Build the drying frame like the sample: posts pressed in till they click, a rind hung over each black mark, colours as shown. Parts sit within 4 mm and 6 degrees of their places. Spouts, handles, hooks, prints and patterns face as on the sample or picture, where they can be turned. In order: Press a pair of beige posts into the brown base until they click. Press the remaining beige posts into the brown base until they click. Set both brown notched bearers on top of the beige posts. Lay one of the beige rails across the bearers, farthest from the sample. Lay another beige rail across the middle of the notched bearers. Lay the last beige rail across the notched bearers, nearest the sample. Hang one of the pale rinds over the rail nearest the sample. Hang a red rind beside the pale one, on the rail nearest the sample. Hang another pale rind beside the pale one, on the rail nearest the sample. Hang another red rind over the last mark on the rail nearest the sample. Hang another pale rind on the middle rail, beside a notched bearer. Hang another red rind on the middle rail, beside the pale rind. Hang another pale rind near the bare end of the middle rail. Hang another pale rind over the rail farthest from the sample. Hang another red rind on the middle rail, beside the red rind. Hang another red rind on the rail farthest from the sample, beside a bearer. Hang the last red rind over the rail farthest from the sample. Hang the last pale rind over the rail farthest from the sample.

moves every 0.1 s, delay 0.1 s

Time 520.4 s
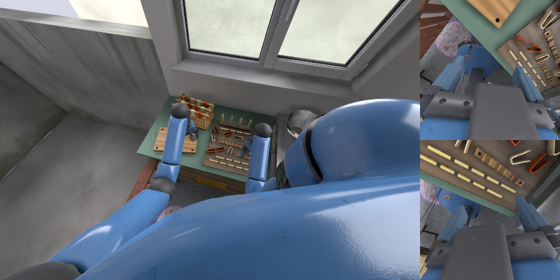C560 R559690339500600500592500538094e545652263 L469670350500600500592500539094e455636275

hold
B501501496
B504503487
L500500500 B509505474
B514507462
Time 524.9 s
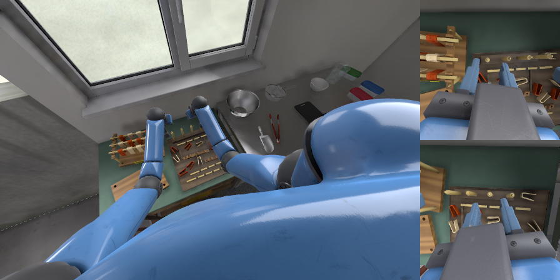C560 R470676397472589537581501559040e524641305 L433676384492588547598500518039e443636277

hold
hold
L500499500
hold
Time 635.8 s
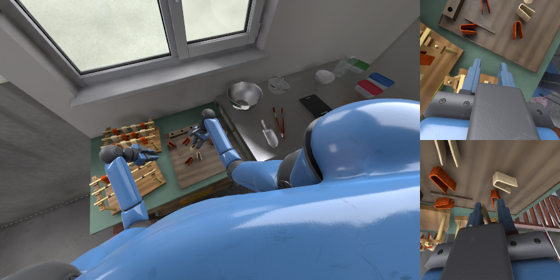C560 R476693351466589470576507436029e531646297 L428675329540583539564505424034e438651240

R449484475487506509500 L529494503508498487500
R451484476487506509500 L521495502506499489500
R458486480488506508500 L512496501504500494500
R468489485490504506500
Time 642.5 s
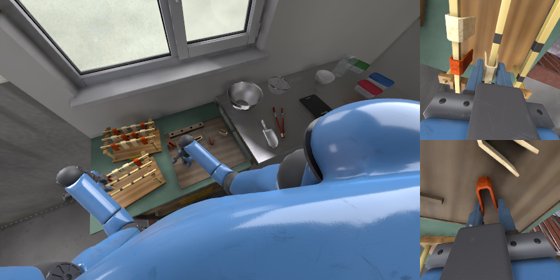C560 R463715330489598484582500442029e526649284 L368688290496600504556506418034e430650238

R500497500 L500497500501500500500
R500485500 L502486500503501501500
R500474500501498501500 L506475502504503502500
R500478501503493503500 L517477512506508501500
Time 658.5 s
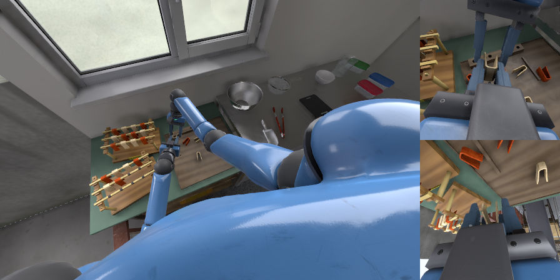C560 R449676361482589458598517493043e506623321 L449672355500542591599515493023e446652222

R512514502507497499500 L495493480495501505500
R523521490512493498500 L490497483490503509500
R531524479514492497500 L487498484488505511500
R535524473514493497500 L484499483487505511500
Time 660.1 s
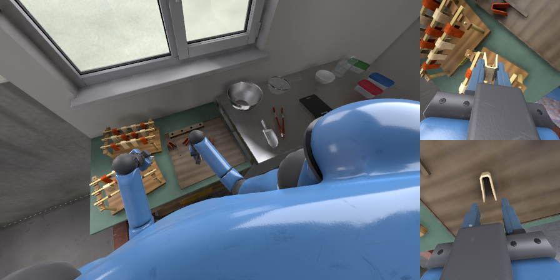C560 R484702338500600501597500524043e536651277 L419668322490588546571539442023e445652226

L478503481486509506500
L479505482486509506500
L482506485488507504500
L486506489491505503500
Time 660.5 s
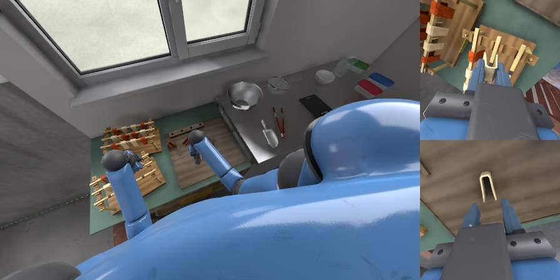C560 R483702338500600501597500524043e535651278 L409669314487595529559531425023e443652232

L493503495495503502500
L498501498
hold
hold
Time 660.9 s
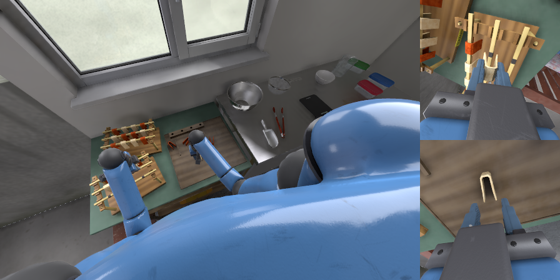C560 R484702338500600501597500524043e536651277 L406671311485597521554526420023e442652234

hold
hold
R499501500
hold
hold
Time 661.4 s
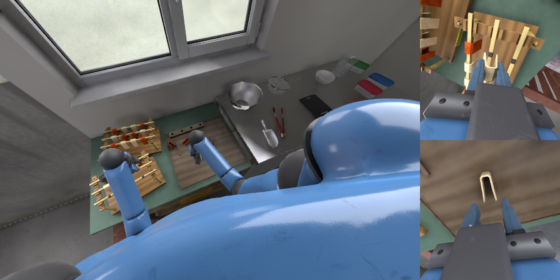C560 R483703338500600501597500524043e535651278 L406671311485597521554526420023e442652233

hold
L499506502497500498500
L497514505494500496500
R500500500 L496521506491500494500
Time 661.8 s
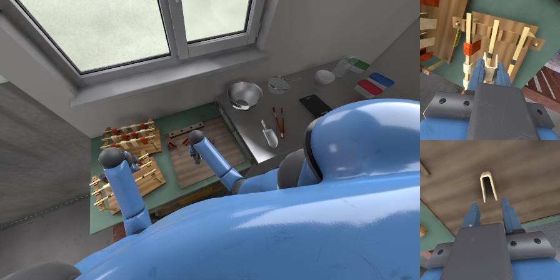C560 R483703339500600501597500524043e535651278 L405673312487598518555522419023e441652235

R500502500 L496526506490499493500
R500513500 L497525504491499494500
R500524499 L499521502492500495500
R501526499 L500516500495500496500
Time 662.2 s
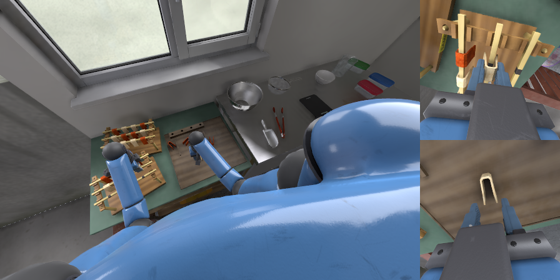C560 R483707338500600500597500524043e536651277 L404684313497600504557505418023e438650241

R501523499 L501512499497500498500
R500513500500500500500 L501506499
R500504500 L500501500
L500500500500500500500
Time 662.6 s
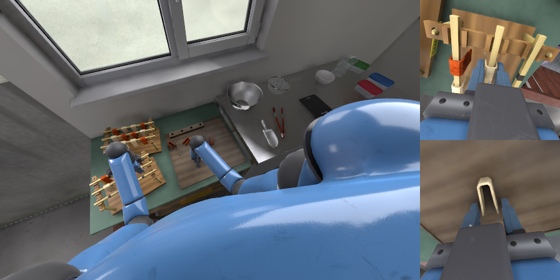C560 R483715338500600500597500524043e535651277 L404688314499600500556500417023e437650244

R500500499500500500484 L500500500500500500511
hold
hold
hold
R500497500 L500498500
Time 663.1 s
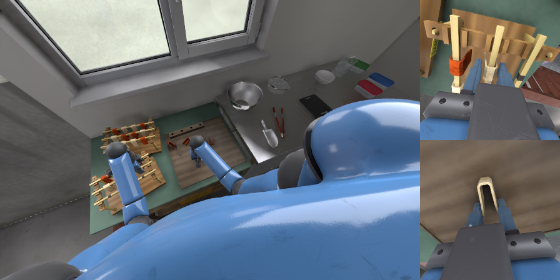C560 R483715338500600500597500524030e535651277 L404688314499600500556500417034e437650244

R500485500 L500488500504500503500
R499474501500499501500 L501478501509501505500
R497476502500493504500 L508478508511505500500
R494485503500488507500 L516482517511509494500
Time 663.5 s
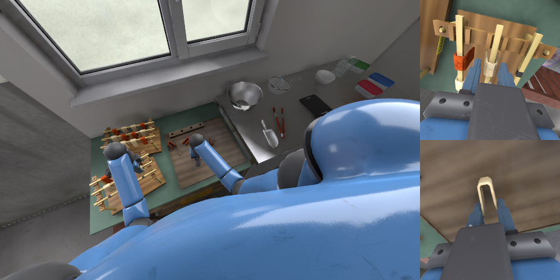C560 R483709338499600500597501525029e536651277 L404683314496600506556508417034e438650241

R492490506501486509500 L522489526508511490500
R490490508501485510500 L526495534505512488500
R489490509502485510500 L527498538502513487500
R488489510502485510500 L528499538499513486500
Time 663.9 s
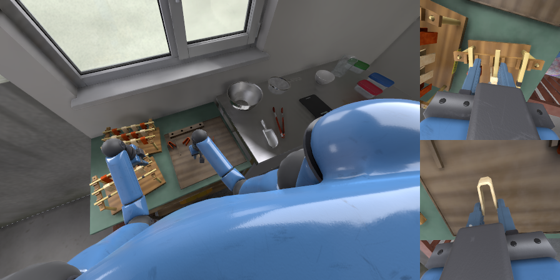C560 R480703341486599500589512544029e536651278 L413678325510598518544512411034e436649246

R487489509503485510500 L528500537498512486500
R487489509504486510500 L527500535497512486500
R487489510504486510500 L526498532497512486500
R487489511504486510500 L525496530497511486500
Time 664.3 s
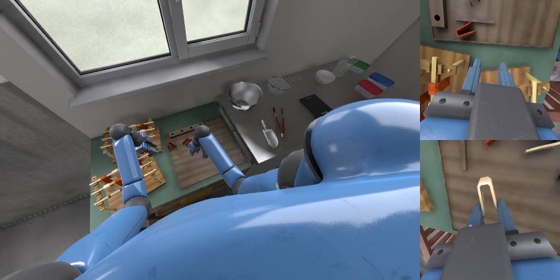C560 R474698345472596500574522563029e536651279 L425678341534594511527502404034e432643262

R487489511505486510500 L525494528497511485500
R487489510506487510500 L524491527497511485500
R487488510506487510500 L522488524497511485500
R487488510506487510500 L521485521498510486500
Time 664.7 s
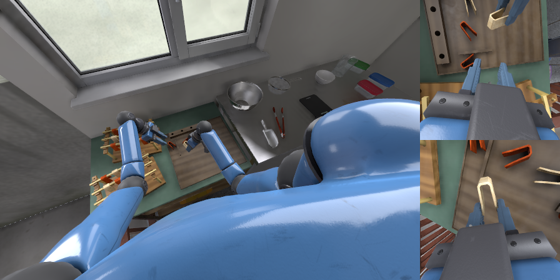C560 R468694349457591499555527579029e535650282 L436676354554584499509492401034e429633278

R487488510507487510500 L518485516499508488500
R488489509508487510500 L513487511499506490500
R488488510508488510500 L507492506500503494500
R488487509508488510500
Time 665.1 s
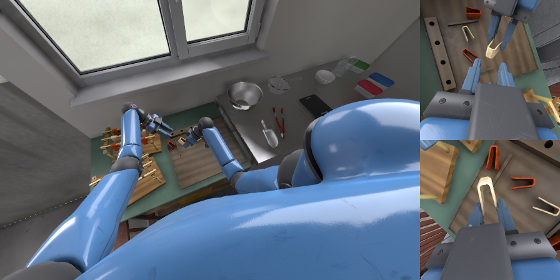C560 R463689354445583498534524591029e534650286 L444670361569572488494489401034e426620291

R488488509509488510500 L500500499500500500500
R488488509510489510500 L500500499
R490490507508491508500
R493493505506494506500
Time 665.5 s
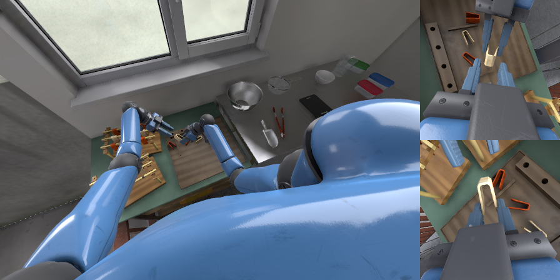C560 R457683358433574498513515598029e533649289 L445669362570571488493490401034e426619292

R497496503503497504500
hold
R500499500
hold
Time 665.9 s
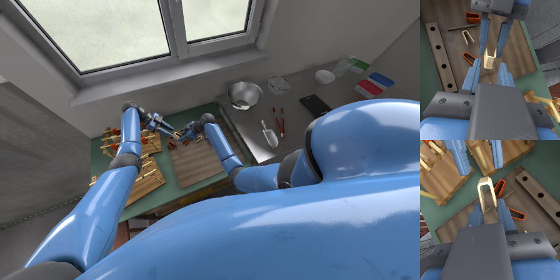C560 R455681360429570497507510599029e533648290 L445669362570571488493489401034e426619292

L501501500
L507507499
L513513498
L515515497
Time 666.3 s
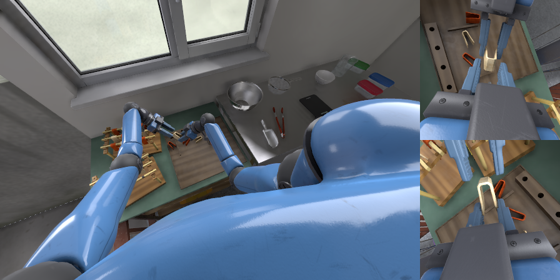C560 R455681360429570497507510599029e533648290 L447671361570571488493490401034e427619292

L513512497
L507507498
L502502499
hold
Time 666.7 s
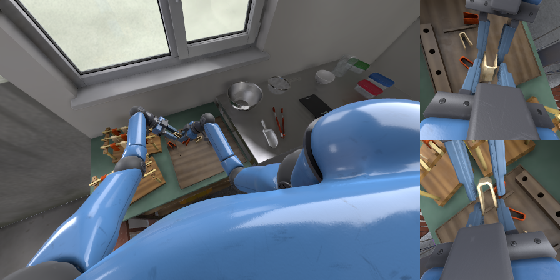C560 R455681360429570497507511599029e533648290 L451676361570571488493489401034e429621291

L500500500500501500486
hold
L501499500500500500500
hold
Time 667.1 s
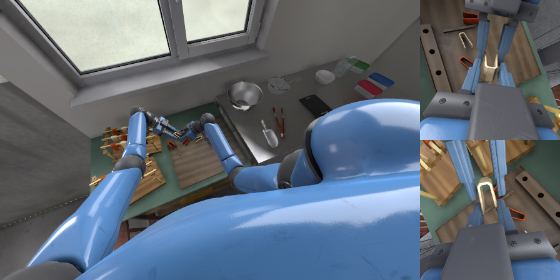C560 R455681360429570497507511599029e533648290 L451676361569571487492489401032e429621291

hold
hold
R500500500500500500514
hold
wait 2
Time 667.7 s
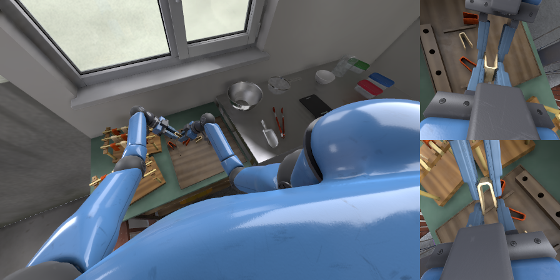C560 R455681360429570497507511599029e533648290 L451676361569571487493489401023e429621291

hold
hold
R501500499 L499499500
R507500499 L495495501
R513500499500500499500 L491491501500499501500
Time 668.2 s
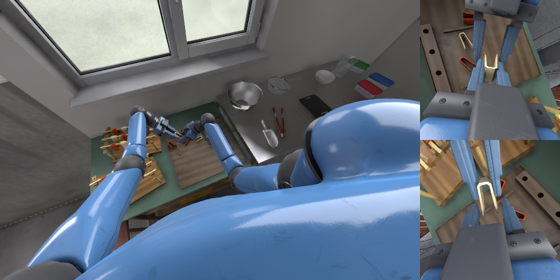C560 R455681360429570497507511599043e533648290 L451676361569571487493489401023e429621291

R515502501496504497500 L488493496502496506500
R514504503492509494500 L487497489505493510500
R514505504490511492500 L486499483507491512500
R516506505490512491500 L484498478507490513500
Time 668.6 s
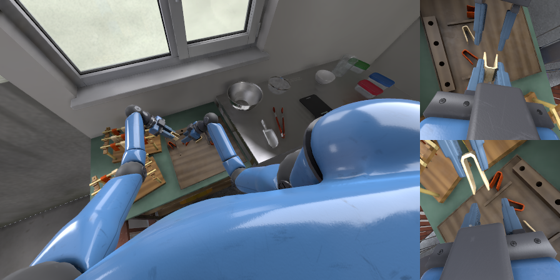C560 R461683360432573498514516598043e534649289 L446673359564577494499493400023e429627285

R517508506490512491500 L482498473507490513500
R518509508491513491500 L480497470507490513500
R519509509491513491500 L478496467507489513500
R520509509491513491500 L476495463507488513500
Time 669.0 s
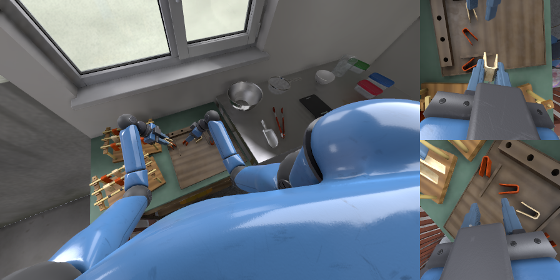C560 R469686363442581498535527590043e534648292 L438672348547588512515505401023e433641267

R519509510492514491500 L474494459506489513500
R519510509492514491500 L471494457505489512500
R520510510493514491500 L470494456504489511500
R520510510493515491500 L469494456503489511500
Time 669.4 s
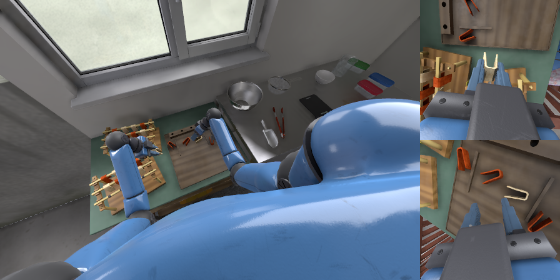C560 R477690367453588498556532576043e534647295 L427670330526593527530519407023e437649246

R520510510494515492500 L468495456502490511500
R520510510495515492500 L467497457501491510500
R520509510495515491500 L465499457499491509500
R520509509495515491500 L464500457497490508500
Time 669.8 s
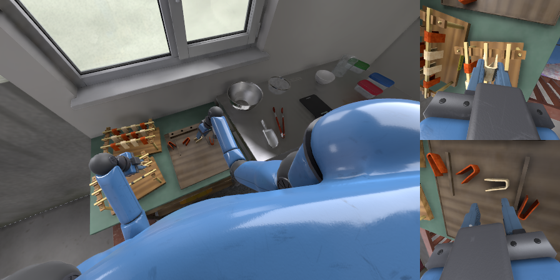C560 R486695372464593499576530558043e534646298 L413668310506594534541528413023e443652230

R519509509495515491500 L463503458496491508500
R519509509496515491500 L463506459494492508500
R519509509497516491500 L467507464494493506500
R519509509497516491500 L473507472495494504500
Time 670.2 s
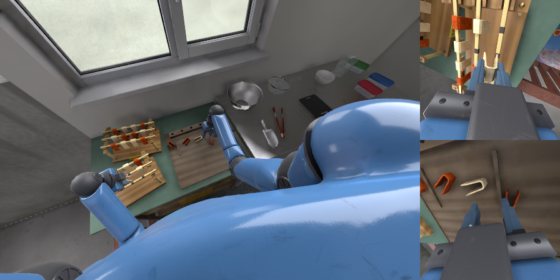C560 R495699376476597498590522537043e534645301 L397669292491596528549529418023e448652222

R517507508498514493500 L484505484496496503500
R513505506499511494500 L494503495
R508503503499506496500
hold
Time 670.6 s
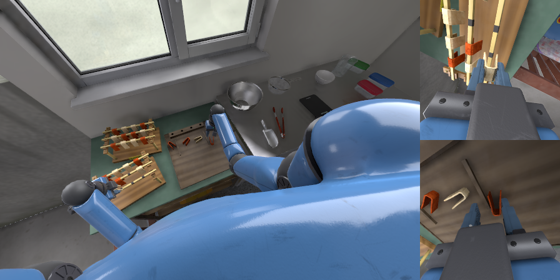C560 R502702379487599499598513516043e533643304 L390671283485596522553527420023e449652221

hold
hold
hold
L497511502495499497500
R500502500 L495522505490499495500
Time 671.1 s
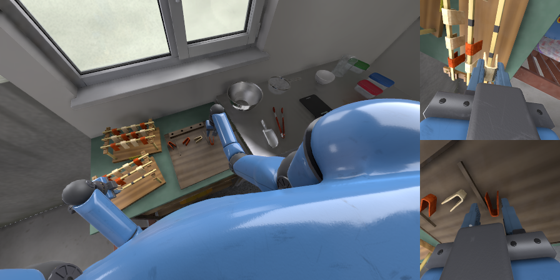C560 R503702380488599499598512514043e533643304 L390672284485597521553526419023e449652221

R499513500 L495529506489499494500
R499524500 L496532505489500493500
R500527500 L498527502491500494500
R500523500 L500518500494500496500
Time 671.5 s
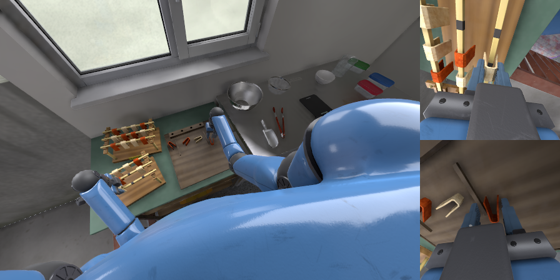C560 R503710379489599498598512514043e533643304 L388685286495600505556507417023e443652227

R500513500 L501509500497500498500
hold
R501500499 L500500499
R501500499500500500484 L500500499500500500511
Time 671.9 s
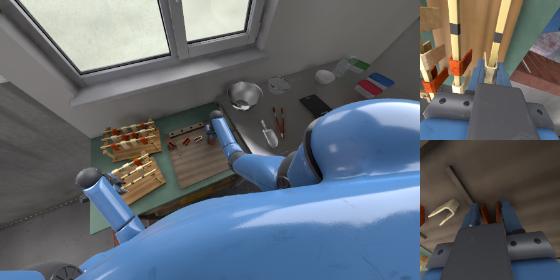C560 R502715380488599499598512514043e533642305 L388688286498600501556502417023e441652229

R500500500
hold
hold
hold
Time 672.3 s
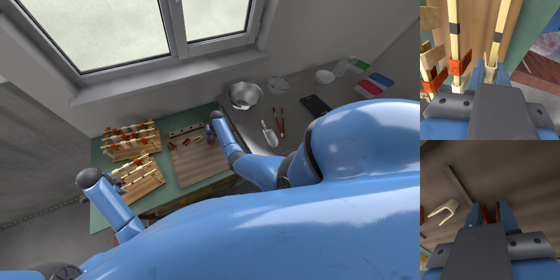C560 R503715380488599499598512514032e533643305 L388688286498600500556502417027e441652229

hold
R500497500 L500498500501500500500
R500485500 L500489500505500503500
R498473498499501501500 L502480501509499505500
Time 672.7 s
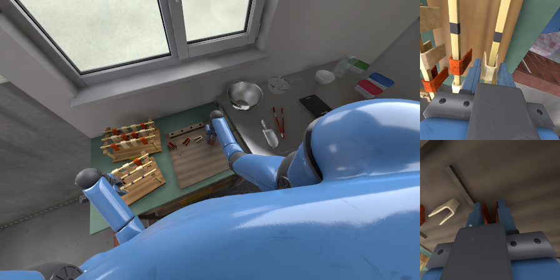C560 R503714380488599498598512514030e533643305 L388687286497600502556503417034e441652229

R488473492494504503500 L511478507512496502500
R476479486488507506500 L521481515513494497500
R467482482485508507500 L529486525514493494500
R461484479484509506500 L534490532514492493500
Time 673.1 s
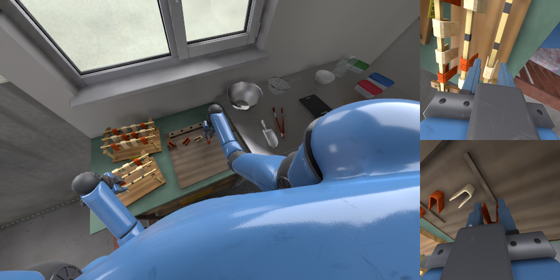C560 R495703376482598488598519505030e532642307 L394679291496598520561518423034e445652225

R456483477485509506500 L537492536514492493500
R455482475485508506500 L539492538514492492500
R454482474484507506500 L539492538513493492500
R454482474484507505500 L539492538513494492500
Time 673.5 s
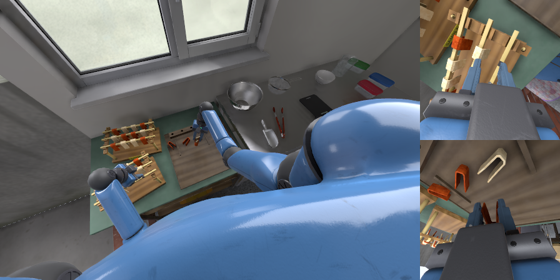C560 R476695365471591469596526487030e526639309 L410675306502592539572526436034e448652221

R454481475484508504500 L539493539513493491500
R454481476484508504500 L539493539513493490500
R455481477483507504500 L538492538513494490500
R457481478484506504500 L537491537513494490500
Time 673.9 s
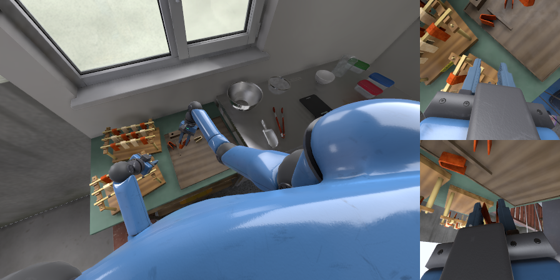C560 R456687354462579452592526470030e519635313 L427672323509582556582526449034e447652220

R464484481486505503500 L532492531511495491500
R474488485489504502500 L524494523508496493500
R486493492494503501500 L513496513505498496500
hold
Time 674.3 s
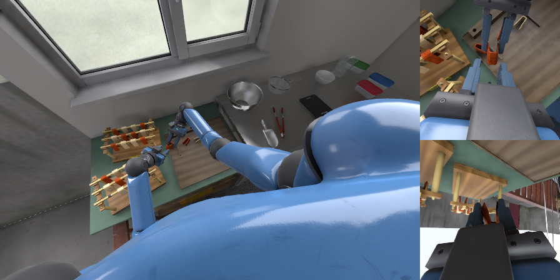C560 R442681346456567441589522459030e512630315 L440669335513572568588523458034e446652221

hold
hold
hold
L501507507500498497500
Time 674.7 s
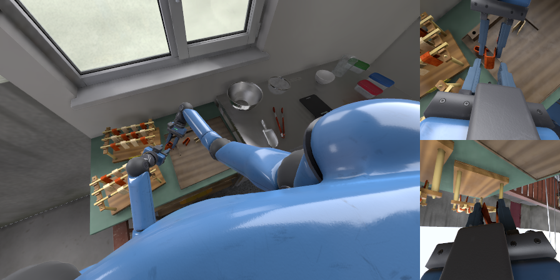C560 R442681346455567441588522459030e512630315 L440669336514571569588523459034e446652221

R500499500 L502514513499496495500
L503516515499495494500
L503514513499496495500
L502507507500498497500
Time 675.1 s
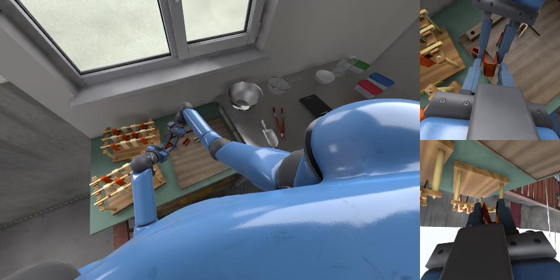C560 R442681346455567441588522459030e512630315 L441674341515571569592516464034e446652224

hold
L500500499
L499500499500500500487
hold
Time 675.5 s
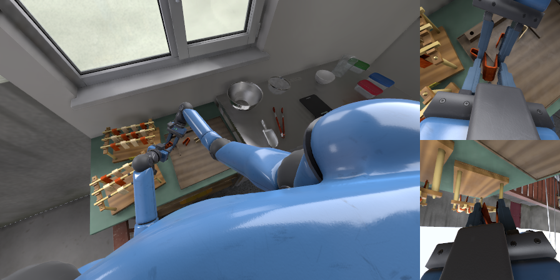C560 R442681346455567441588522459030e512630315 L441675342516571569592514464034e446652225

hold
hold
R501500500500500500512
hold
hold
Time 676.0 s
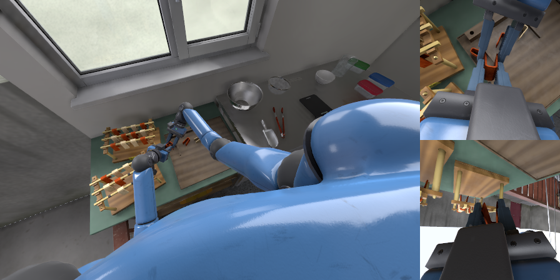C560 R442681346455567441588522459030e512630315 L441676342516571569592514464023e446652225

L500499500
R500500500
hold
R500500500 L500499499
R501504504 L499495495
